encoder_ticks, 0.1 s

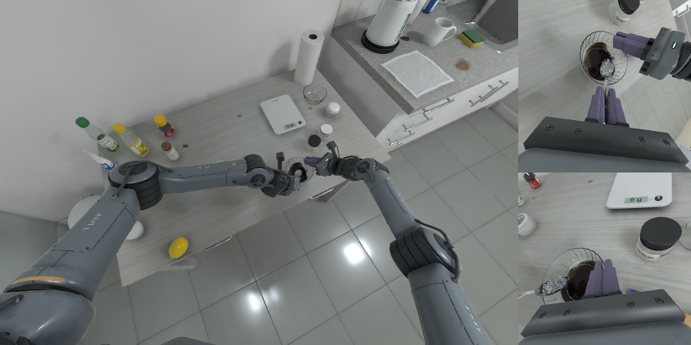R joints 50 18 -62 35 -40 15 -146, 664 -114 52, 38 67 -64, 82 -56 -10, 5. L joints 59 17 -91 84 -36 -35 -50, 532 -60 101, 43 -36 -83, -10 -93 35, 9. Torso joints 564. Base. Camera 219 12 844, 40 8 -91, 20 -98 0
2617,2256,1340,2446,1596,2224,381,5,2719,2246,1017,2998,1633,1647,1484,9,564,0,0,2048

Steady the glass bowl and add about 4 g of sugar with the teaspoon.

2616,2255,1340,2447,1598,2222,380,7,2710,2240,1073,2955,1564,1727,1542,9,563,0,0,2048
